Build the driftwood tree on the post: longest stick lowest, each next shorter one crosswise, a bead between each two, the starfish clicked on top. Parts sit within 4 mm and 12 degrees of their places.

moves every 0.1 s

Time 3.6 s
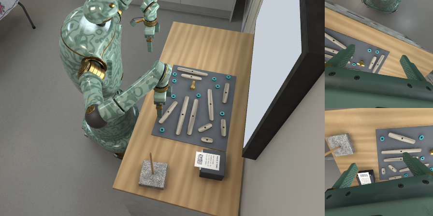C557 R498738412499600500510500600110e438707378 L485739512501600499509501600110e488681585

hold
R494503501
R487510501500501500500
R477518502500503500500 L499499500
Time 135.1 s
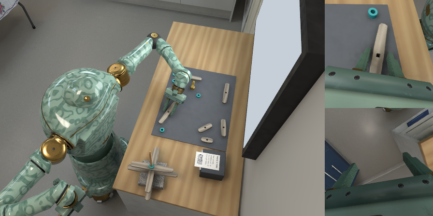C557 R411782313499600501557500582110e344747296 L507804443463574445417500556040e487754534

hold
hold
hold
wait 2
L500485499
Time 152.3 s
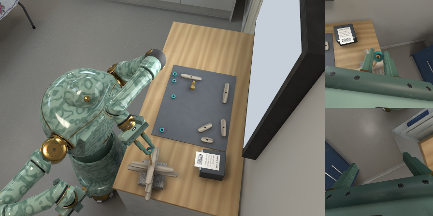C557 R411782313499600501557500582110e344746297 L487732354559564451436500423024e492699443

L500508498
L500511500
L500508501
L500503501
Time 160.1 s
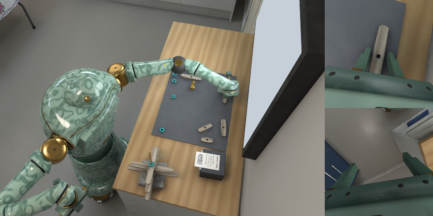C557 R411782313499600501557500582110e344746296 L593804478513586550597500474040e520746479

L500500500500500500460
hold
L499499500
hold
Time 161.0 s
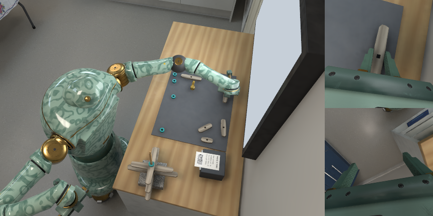C557 R412782313499600501557500582110e344746296 L592799476513586550597500474027e520743479

L488460474500505500500
L485464465500508500500
L482469460500511500500
L481472456500513501500
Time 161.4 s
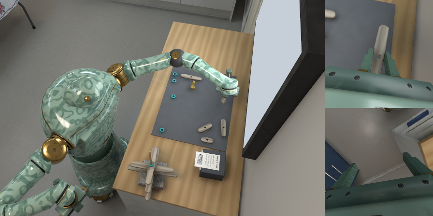C557 R411782313499600501557500582110e344746296 L586783462519585548593500463027e517732479

L479474455499515501500
L477475455499515501500
L476475456500515500500
L474476457500515500500
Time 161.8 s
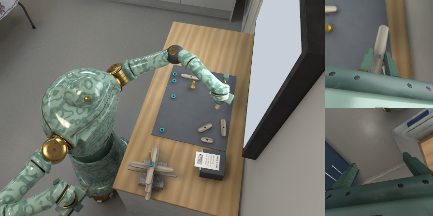C557 R411782313499600501557500582110e344746296 L577772443529586543583500444027e515724476

L473476458499515501500
L472476459499515501500
L471476459500515500500
L469477459500515500500
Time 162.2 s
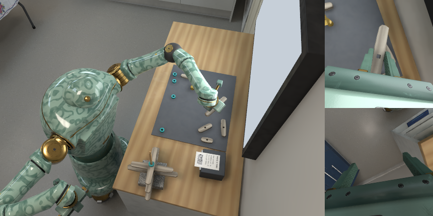C557 R411782313499600501557500582110e344746296 L565762426538586535568500427027e511716471

L468477460500516500500
L468477461499516501500
L467478462499515501500
L465478463500515500500
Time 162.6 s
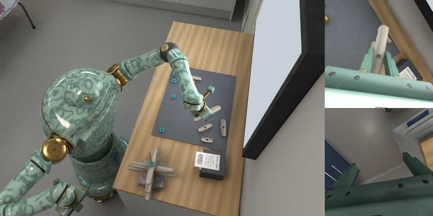C557 R411782313499600501557500582110e344746296 L551753409545586525549500413027e507710465

L464478463500515500500
L463478463500515500500
L463479464500515501500
L462479465499515501500
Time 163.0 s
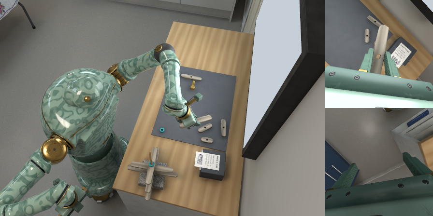C557 R411782313499600501557500582110e344746296 L537745395549585517531501405027e502704456

L462479465499515500500
L461479466499516500500
L460479466500516500500
L459480466500515500500
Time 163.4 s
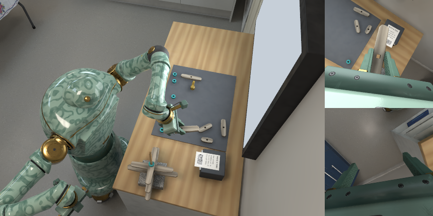C557 R411782313499600501557500582110e344746296 L518735378551586503505500400027e494699448

L458481466499515500500
L458484467499513500500
L458487467500510500500
L461493469500506500500
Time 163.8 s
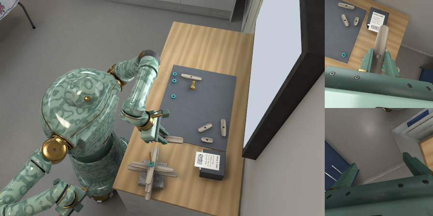C557 R411782313499600501557500582110e344746296 L500728364551586494487501401027e484696437

L464500472499504500500
L475508481
L485512489
L494509496
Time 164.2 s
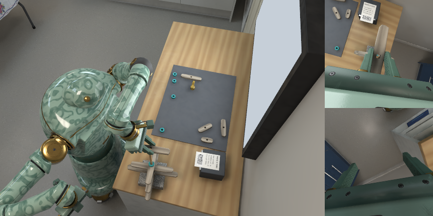C557 R411782313499600501557500582110e344746296 L488731355551586491483500401027e478697429

hold
hold
hold
L499502500
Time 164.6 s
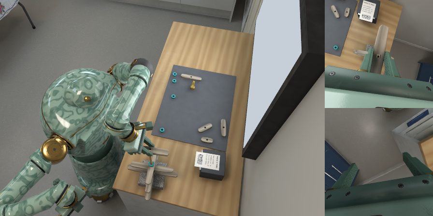C557 R411782313499600501557500582110e344746296 L488732355551586491483500401027e479697428

L499504500
L499508500
L499511500
L499508500
